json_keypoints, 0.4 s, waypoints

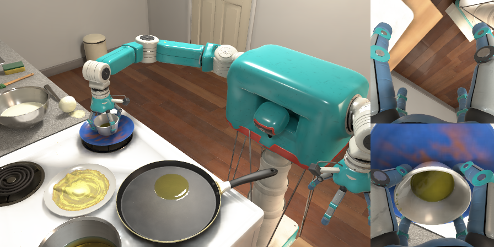R 507 -438 52, -1 1 -100, 100 -10 -1, 74, tips 0 -45 123, 44 0 123, 0 43 123, -42 0 123. L 329 332 149, 0 0 -100, 0 -100 0, 126, tips 0 73 123, 73 0 123, 0 -73 123, -73 0 123. Camera 936 430 731, -56 -58 -59, -73 69 1
{"right": {"points": [507.8, -439.0, 172.3, 460.0, -433.3, 52.7, 553.3, -442.6, 51.8], "thumb": [0.0, -44.5, 122.7], "index": [44.4, 0.0, 123.1], "middle": [0.0, 42.7, 123.0], "ring": [-42.4, 0.0, 122.7]}, "left": {"points": [329.4, 332.0, 269.3, 329.1, 258.9, 149.3, 329.2, 405.0, 149.3], "thumb": [0.0, 72.7, 123.1], "index": [72.8, 0.0, 123.1], "middle": [0.0, -72.8, 123.1], "ring": [-72.8, 0.0, 123.1]}}

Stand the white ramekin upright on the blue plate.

{"right": {"points": [508.3, -439.2, 165.5, 467.6, -434.2, 45.9, 546.7, -442.1, 45.0], "thumb": [0.0, -31.3, 120.8], "index": [16.4, 8.0, 116.1], "middle": [1.0, 14.8, 115.0], "ring": [-16.4, 7.0, 115.9]}, "left": {"points": [329.6, 332.6, 270.2, 329.5, 259.5, 150.2, 329.5, 405.6, 150.2]}}
